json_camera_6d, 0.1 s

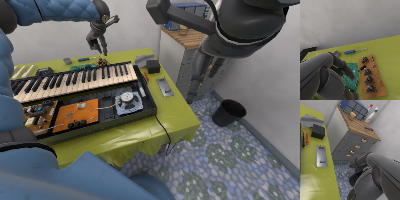R 118 -44 260, 0 65 76, 45 -68 58, 96, tips 17 -13 122, 29 106 124, 6 107 125, -18 107 121. L -286 -284 594, -1 65 76, 88 37 -30, 16, tips 17 -24 124, 25 -69 125, 6 -44 74, -13 -40 66. Camera 393, 0 -65 -76
{"right": {"position": [0.118, -0.044, 0.260], "rotation": [-0.894, -0.341, 0.292, 0.449, -0.681, 0.579], "gripper": 0.096, "thumb": [0.017, -0.013, 0.122], "index": [0.029, 0.106, 0.124], "middle": [0.006, 0.107, 0.125], "ring": [-0.018, 0.107, 0.121]}, "left": {"position": [-0.286, -0.284, 0.594], "rotation": [0.475, -0.669, 0.571, 0.880, 0.366, -0.303], "gripper": 0.016, "thumb": [0.017, -0.024, 0.124], "index": [0.025, -0.069, 0.125], "middle": [0.006, -0.044, 0.074], "ring": [-0.013, -0.040, 0.066]}}

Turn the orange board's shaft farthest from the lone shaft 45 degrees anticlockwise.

{"right": {"position": [0.118, -0.044, 0.261], "rotation": [-0.894, -0.341, 0.291, 0.449, -0.682, 0.578], "gripper": 0.096, "thumb": [0.017, -0.013, 0.122], "index": [0.029, 0.106, 0.124], "middle": [0.006, 0.107, 0.125], "ring": [-0.018, 0.107, 0.121]}, "left": {"position": [-0.283, -0.286, 0.580], "rotation": [0.474, -0.667, 0.574, 0.880, 0.364, -0.304], "gripper": 0.016, "thumb": [0.017, -0.024, 0.124], "index": [0.025, -0.068, 0.125], "middle": [0.006, -0.044, 0.075], "ring": [-0.013, -0.040, 0.066]}}
